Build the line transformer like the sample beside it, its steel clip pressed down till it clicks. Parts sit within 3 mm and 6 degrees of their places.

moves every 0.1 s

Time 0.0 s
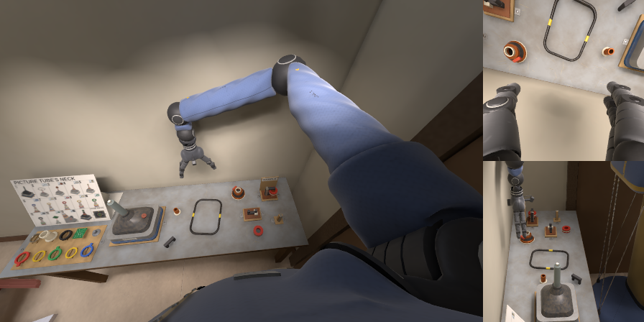C548 R436675397500600500404500473152t500408677i515590678m485590678e537551395

R499499499
B500502499
B498509496
B497518492
R498498497 B496527488
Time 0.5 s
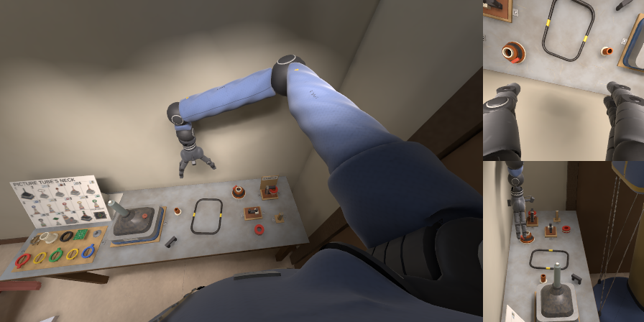C548 R435675396499600500404499473152t500408677i515590678m485590678e536551395

B494536484
B493544481
B492550478
B491557475
B490562473
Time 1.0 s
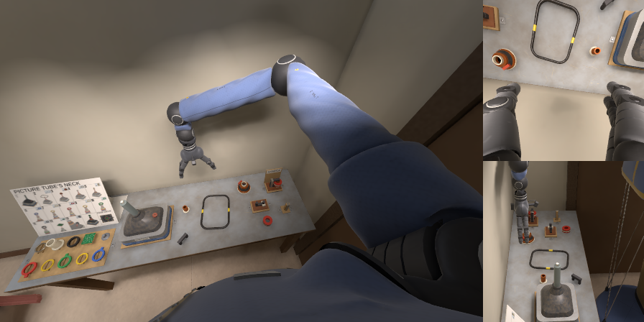C548 R436675397499600500404499473152t500408677i515590678m485590678e537551397

B490566471
B490569470
B490571469
B490571469
B490570469
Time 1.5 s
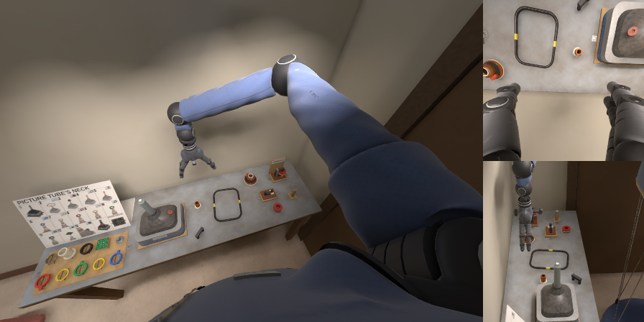C548 R436675397500600500404500473152t500408677i515590678m485590678e538551398

B490567470
B490564472
B491560474
B492554477
B493548479
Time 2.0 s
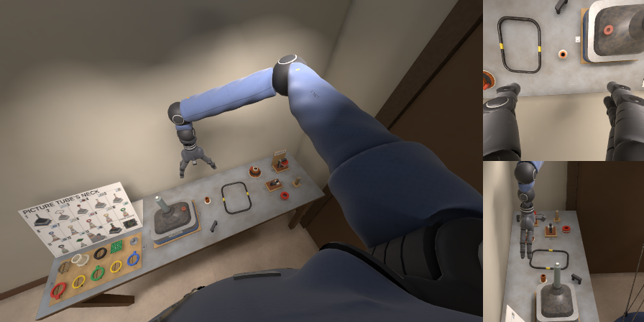C548 R437675397500600500404500473152t500408677i515590678m485590678e539551397

B494539483
B495531486
B496523490
B497514494
hold
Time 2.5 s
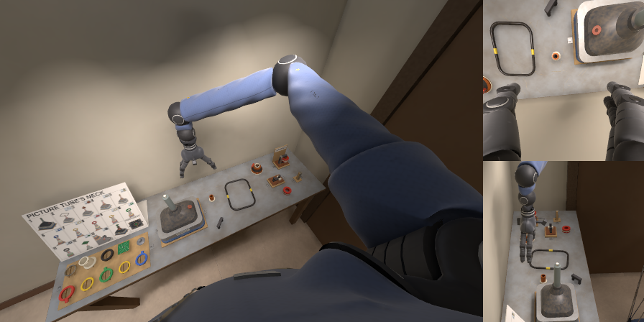C548 R437675397500600500404500473152t500408677i515590678m485590678e538551396

hold
hold
hold
hold
hold
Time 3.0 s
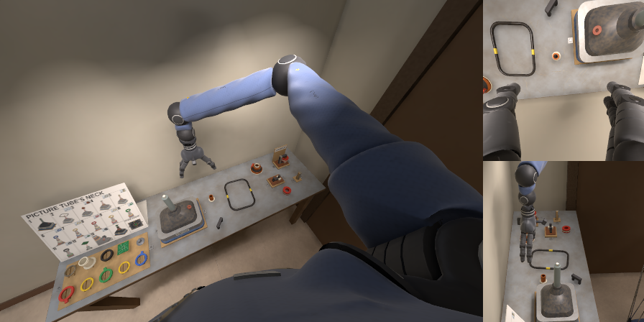C548 R436675397499600500404499473152t500408677i515590678m485590678e537551395

hold
hold
hold
R500501498500497500500t500506500i500494500m500494500
R501503497500493500500t500512500i500488500m500488500
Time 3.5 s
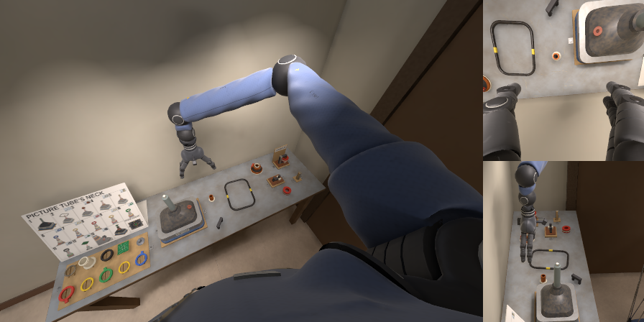C548 R436676397500600500405499470152t500411677i515587679m485587679e537551395

R502505496500487500500
R503506495500484500500t500510499i500490499m500490499
R504508495500482500500t500507499i500489499m500489499
R504508495500482500500t500506500i500489500m500489500
R504508495500482500500t500506500i500488500m500488500
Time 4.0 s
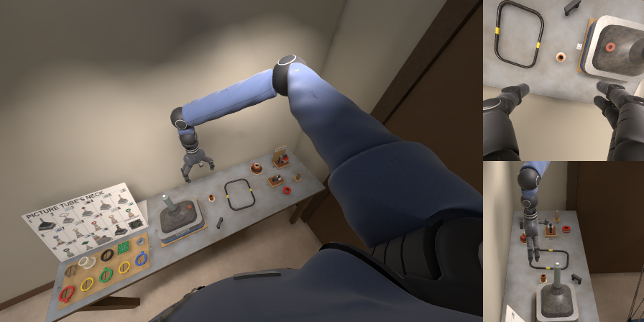C548 R438680395500600499418499442120t500426677i515569678m485569678e537551395

R504508494500481500500t500507500i500487500m500487500e498497500
R504508494501481500500t500508500i500488500m500488500
R503508495501481500500t500508500i500488500m500488500
R503509495500482500500t500508500i500488500m500488500
R503508495500482500500t500509500i500488500m500488500
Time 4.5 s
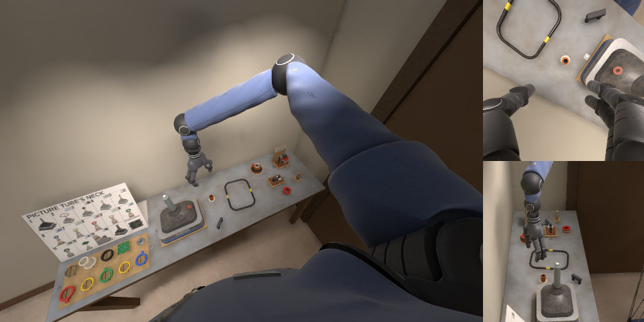C548 R441686393500600500443500418091t500437677i515551678m485551678e537550395

R504508495500482500500t500509500i500489500m500489500
R504508495500481500500t500510500i500495500m500495500
R504508495500481500500t500510500i500496500m500496500
R504508494500482500500t500511500e497497500
R504508494500482500500t500501500
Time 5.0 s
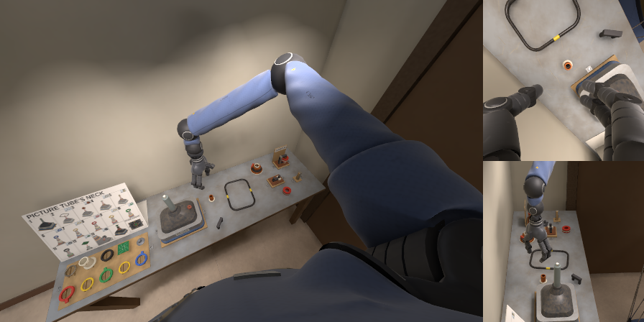C548 R443691391500600500474500403068t500452677i515542678m485542678e536549395

R503508495500482500500t500503500i500495500m500495500
R503508495500481500500i500499500m500499500
R504508495500481500500t500506500i500498500m500498500
R504508495500482500500t500503500i500502500m500501500
R504508495501482500500t500502500i500499500m500499500
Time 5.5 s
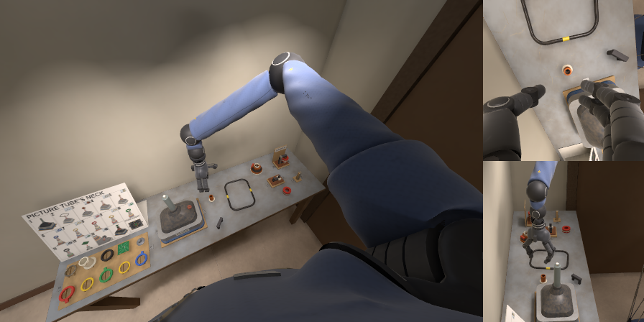C548 R445696389500600499508499400063t500455677i515541678m485540678e535549395

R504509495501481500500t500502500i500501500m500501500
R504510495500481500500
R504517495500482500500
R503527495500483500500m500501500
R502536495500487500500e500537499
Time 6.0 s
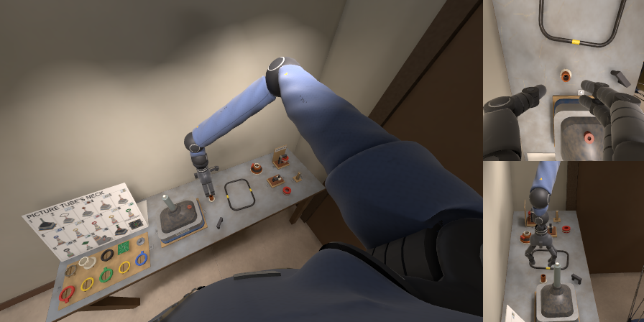C548 R447706387500600500541500409062t500457677i515541678m485541678e532552395

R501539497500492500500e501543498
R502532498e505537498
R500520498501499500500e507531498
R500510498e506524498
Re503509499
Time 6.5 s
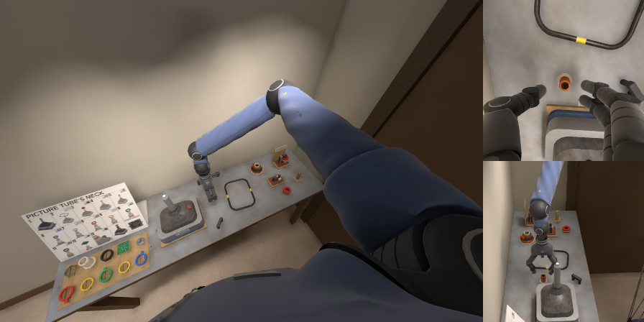C548 R448719386500600500545500411062t500457677i515541678m485541678e535569394

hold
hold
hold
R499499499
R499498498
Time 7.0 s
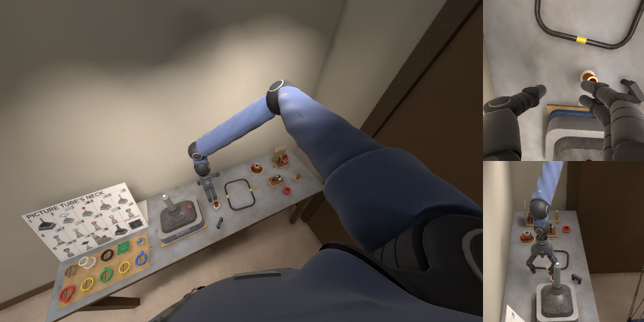C548 R448719386500600500545500411062t500457677i515541678m485541678e535569394

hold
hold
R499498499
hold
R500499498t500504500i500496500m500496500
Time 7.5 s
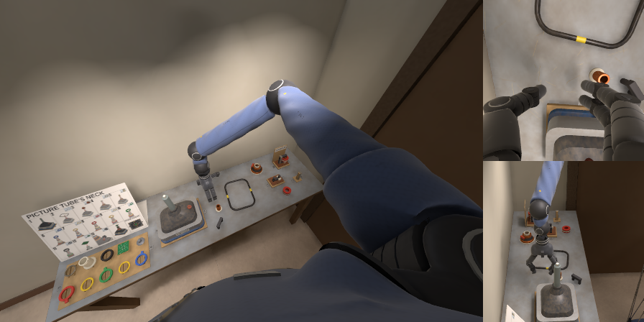C548 R448718386500600500545500411062t500457677i515541678m485541678e535569394

R507500490500504500500t500512500i500489500m500488500
R515500481500508500500t500503500i500497500m500497500
R525500470500513500500t500502500i500498500m500498500
R530502464500516500500t500501500i500499500m500499500
R525508469500514500500t500507499i500496499m500495499e522515499
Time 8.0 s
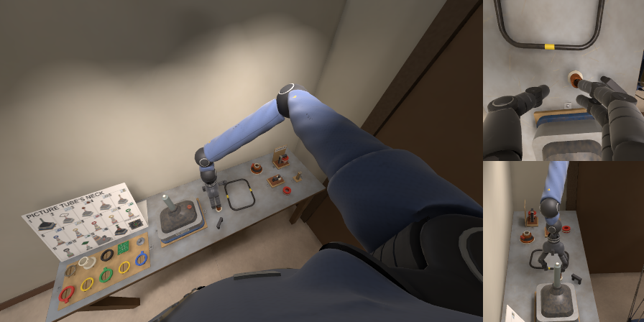C548 R459719373500600500526500403049t500464677i515535678m485535678e544572394

R515515479500509500500t500504500i500497500m500497500e511515498
R506518490i500499500m500499500e503513498
R502518496t500504499i500496500m500497500
R500511499t500502500i500497500m500497500
R499503499500500500500t500503500i500498500m500498500
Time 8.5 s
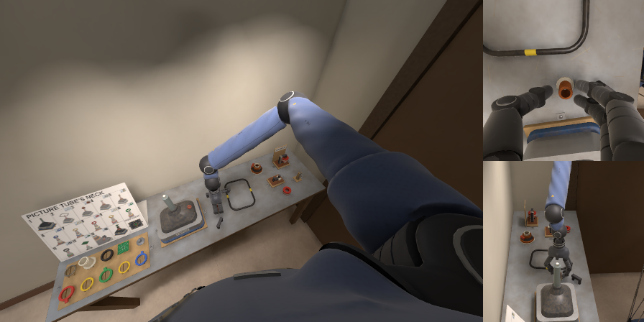C548 R462727370500600500521500402039t500469676i515531678m485531678e546578393

Rt500506499i500496499m500496499
Rt500499500i500499500m500499500
Rt500503500i500497500m500497500
Rt500503501i500497501m500497501
Ri500496500m500496500
Rt500504500i500496500m500496500
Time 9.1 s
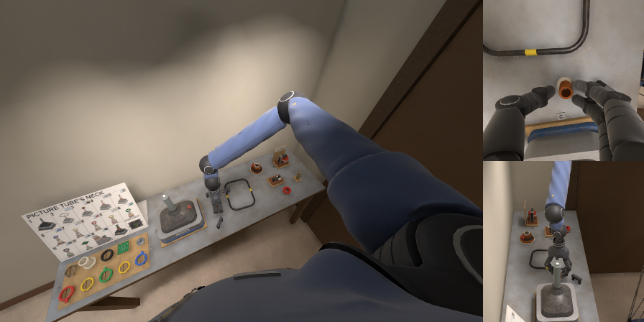C548 R461727370500600500521500402029t500474677i515526678m485526678e546578393

Rt500505500i500495500m500495500
Rt500505500i500495500m500495500
Rt500505500i500495500m500495500
Rt500505500i500495500m500495500
Rt500505500i500495500m500495500
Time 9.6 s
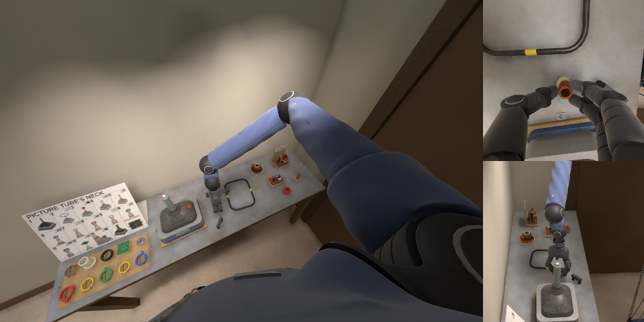C548 R461727370500600500521500402017t500481677i515520678m485520678e546578393

Rt500502499i500499499m500499499
Rt500505497i500497498m500497498
Rt500509496i500494497m500494497
R500497499t500510496i500493498m500492498
R500488499t500509497
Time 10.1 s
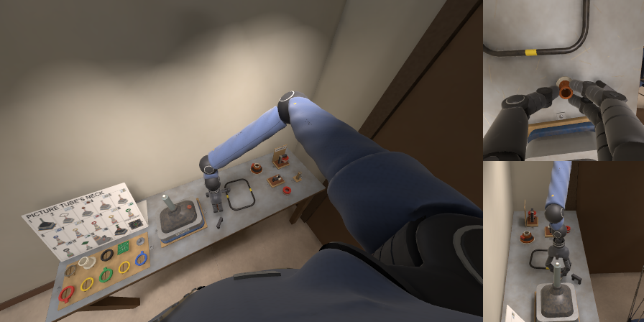C548 R462726370500600500521500402015t500482676i515520678m485520678e546578393

R500478500m500493498
R505465502i500493498
R513457506
R525459513499498500500e531467504
R536469518499497500500e539469502
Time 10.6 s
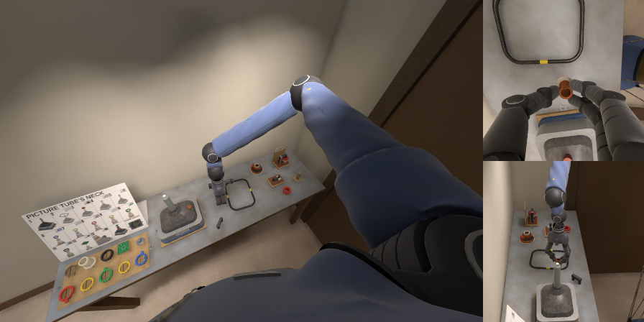C548 R469709374499600500523500403015t500482676i515519678m485519678e556566396

R543483523499497500500
R546493525499497499500
R547498526500497499500
R546498526500496500500
R546499524500496500500
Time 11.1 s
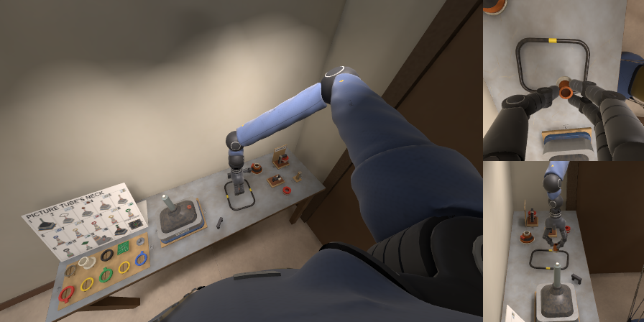C548 R493706388499600499529499404015t500482676i515519678m485519678e580558393

R547499525500497499500e550503488
R547499525500497499500e548506486
R547499525499497499500e544500486
R547498526500497500500e539495486
R546499524500496500500e534493487
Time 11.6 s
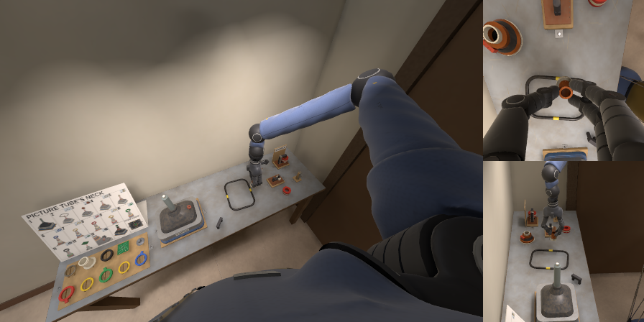C548 R518706402499600498534499406015t500482676i515519678m485519678e603557387

R546498525500496500500e536503484
R547498526500497499500e539510481
R547499525500497499500e533506483
R547499525500497500500e526500486
R546498525500497500500e523496487
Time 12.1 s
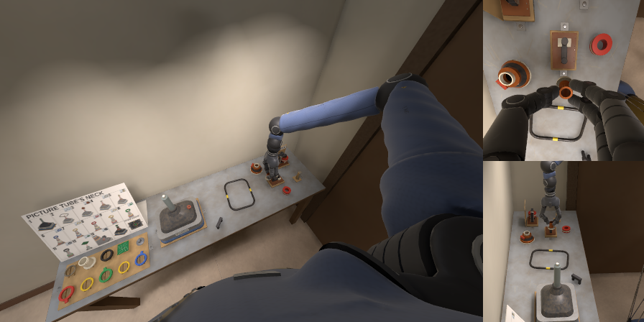C548 R543706417499600497540498408015t500482676i515519678m485519678e621558378

R546498524500497500500e519496489
R543498523501496499500
R538499521501497499500e515504490
R525504514e512516491
R513509506500499500500
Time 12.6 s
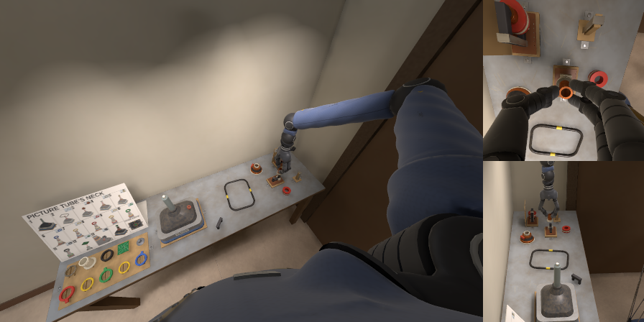C548 R562708427500600497544498410015t500482676i515519678m485519678e630558372

R505507501
hold
hold
hold
hold
hold
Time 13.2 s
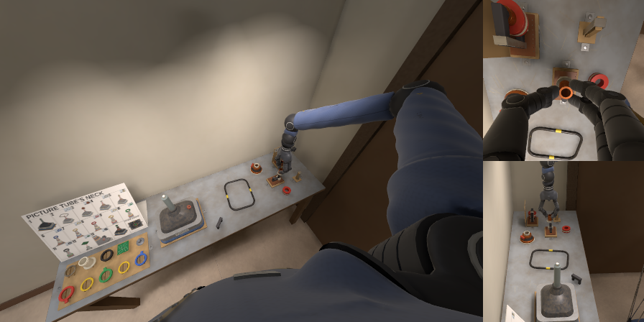C548 R563709428500600497545498411015t500482676i515519678m485519678e631560372

R495499502
R491499505500500499500
R490499507
R492499506501500498500
R495499503
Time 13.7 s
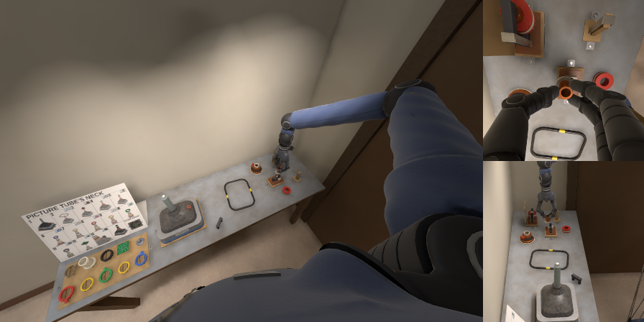C548 R560709430501600497545497411015t500482676i515519678m485519678e626561375

hold
hold
hold
hold
R500498498
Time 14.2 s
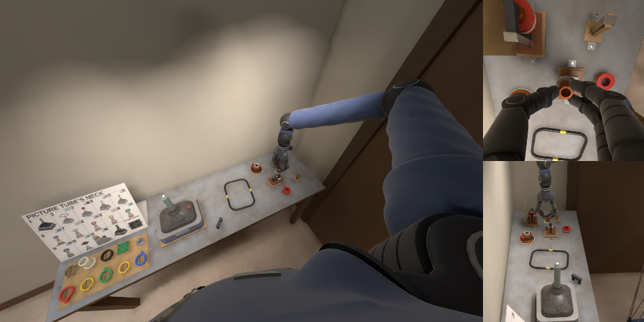C548 R559709431502600498545498411015t500482676i515519678m485519678e626561375

R500498496
R501499494
R502499494
R502499494
R502499495
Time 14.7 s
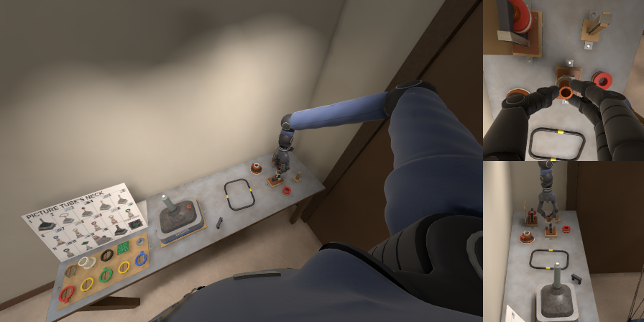C548 R560710428502600498545498411015t500482676i515519678m485519678e627561374

R502499495
R501499494
R501499494
R501499494
R501499495
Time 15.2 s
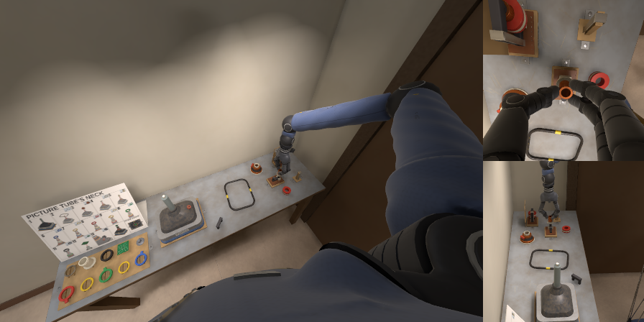C548 R561710426502600498545498411015t500482676i515519678m485519678e629561373

R500501497
R500503499
R499504499
R499504499
R499503499t500507497m500493497
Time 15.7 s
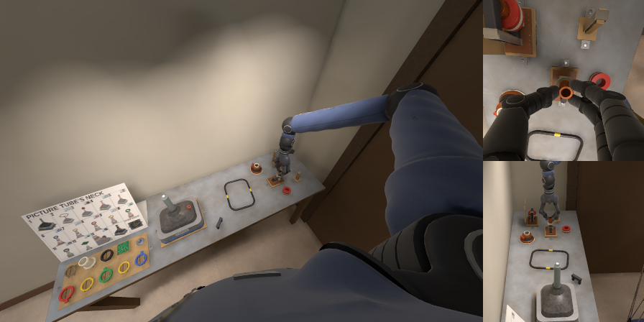C548 R561713426502600498545497411015t500482676i515519678m485519678e629562373

R499503499
R499504498
R499504498
R500504499
R500503499
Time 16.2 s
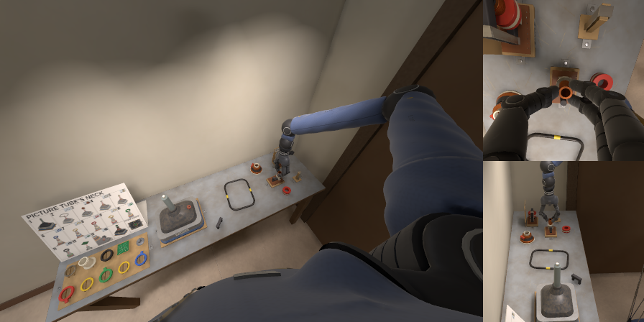C548 R561716426502600498545497411014t500482676i515519678m485519677e628564373

R500503499
R499503499
R499503499
R499503499
R500504499
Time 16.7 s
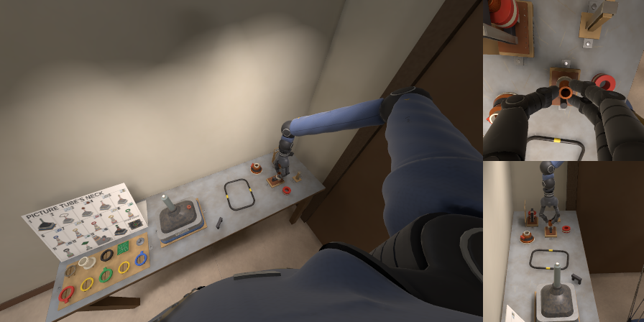C548 R561718426502600498545497411014t500482676i515519678m485519677e627566374

R500503498
hold
R499498499
hold
hold
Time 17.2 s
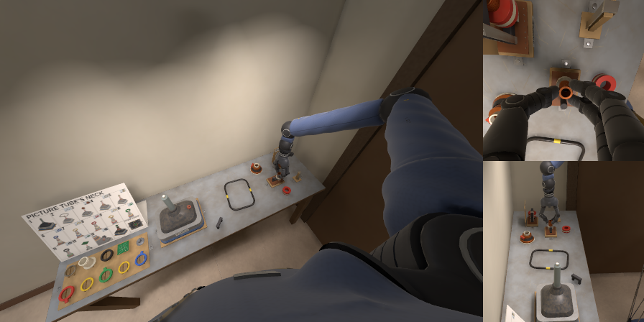C548 R561718426502600498545497411014t500482676i515519678m485519677e627566374

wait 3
Rt500505499i500496499m500496499
R499499498t500501500i500499500m500499500
Rt500499500i500501500m500501500
Rt500498500i500503500m500503500
Rt500496500i500504500m500504500
Rt500494500i500505500m500505500
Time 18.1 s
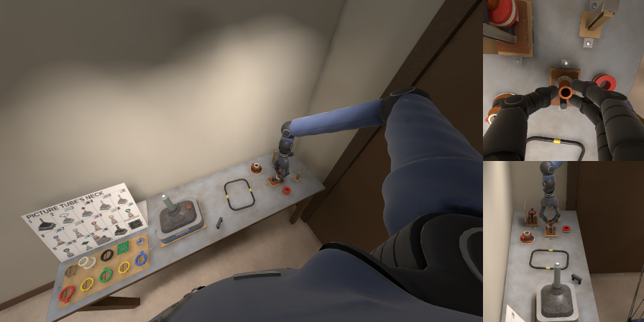C548 R561719426502600498545497411020t500479676i515522678m485521677e627566374

Rt500494500
hold
hold
hold
R500495499m500501501
R499486499
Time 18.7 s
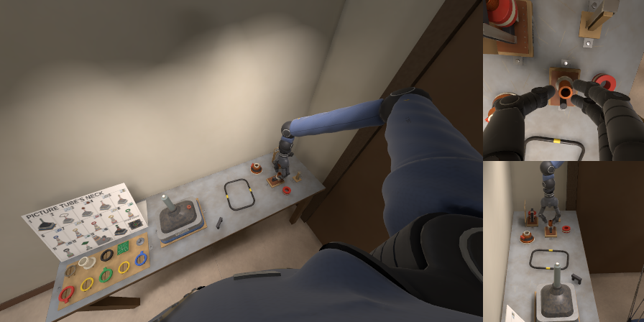C548 R561718426502600498545497411029t500473676i515526678m485525678e627566373

R500476498500502500500t500493500i500507500m500507500
R502469494501506500500t500484500i500515500m500515500
R505471488501510500500t500482500i500518500m500518500
R508483483500515500500
R509494481500518500500
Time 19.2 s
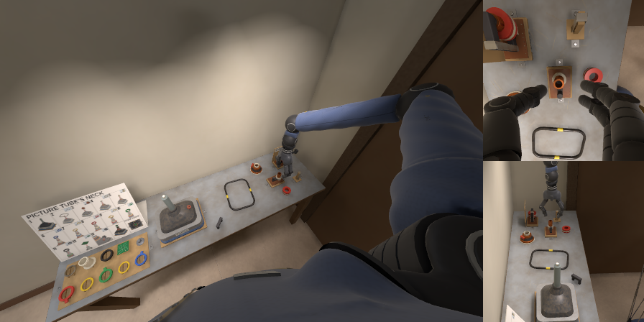C548 R564706422501600499532499405063t500457677i515542678m485542678e635561369

R509499480500518500500
R509499480500518500500e516502487
R509499479500519500500t500499500e514502488
R509499480500519500500e515502487
R510499480501518500500e516502486
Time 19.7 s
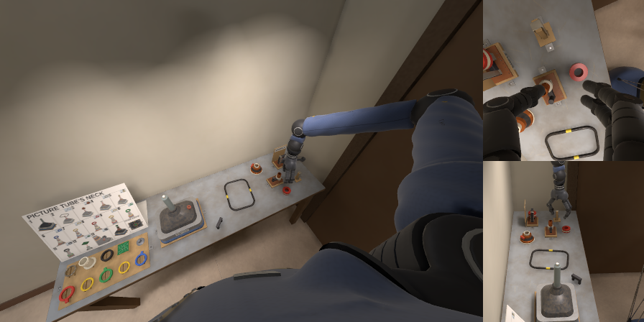C548 R568707413501600499501499400067t500454676i515544678m485544678e644562362

R509503479501518500500
R509511480500519500500
R508522482500517501500
R505533487500511501500
R503536492500506500500
